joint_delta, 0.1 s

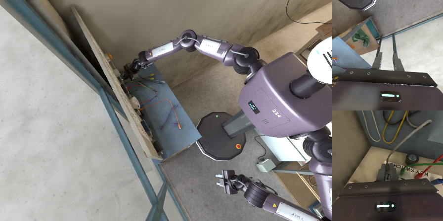R joints 69 67 -100 46 -23 2 72, 585 -706 109, 57 -32 -76, 0 92 -39, 11. L joints 62 66 -76 126 -70 -24 114, 406 197 148, 26 -14 -96, 48 88 0, 30. Torso joints 801. Base. Camera 585 -12 1125, -12 -29 -95, -87 50 -4

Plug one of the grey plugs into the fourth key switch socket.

R499474502462501511499489 L501496500495499501499500 B500500500
